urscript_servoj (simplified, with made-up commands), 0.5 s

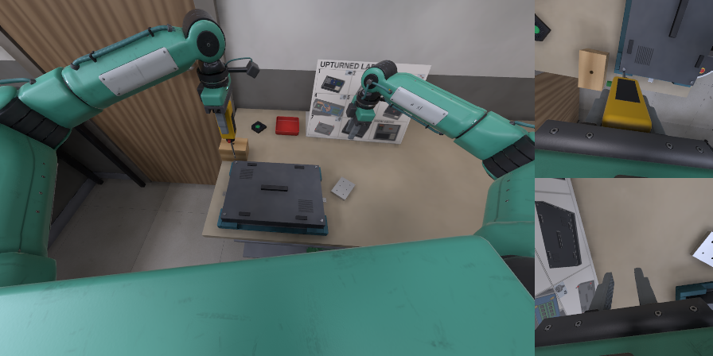R joints 73 56 -71 91 -100 94 -47, 626 -384 100, 1 0 -100, -99 17 -1, 31. L joints 91 27 -77 100 93 -102 -25, 562 67 229, 0 -2 -100, -99 16 0, 42. Torso joints 598. Base. Camera 127 -9 569, 56 -6 -83, -10 -99 0
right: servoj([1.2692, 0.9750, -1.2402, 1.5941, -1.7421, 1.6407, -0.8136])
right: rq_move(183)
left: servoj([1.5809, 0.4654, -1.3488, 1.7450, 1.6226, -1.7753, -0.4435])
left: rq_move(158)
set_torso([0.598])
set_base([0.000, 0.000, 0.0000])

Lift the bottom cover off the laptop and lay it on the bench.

right: servoj([1.2629, 0.9730, -1.2405, 1.6394, -1.7431, 1.6435, -0.7674])
left: servoj([1.5930, 0.4436, -1.3444, 1.6831, 1.6213, -1.7859, -0.4818])
left: rq_move(182)
set_base([0.000, 0.000, 0.0004])
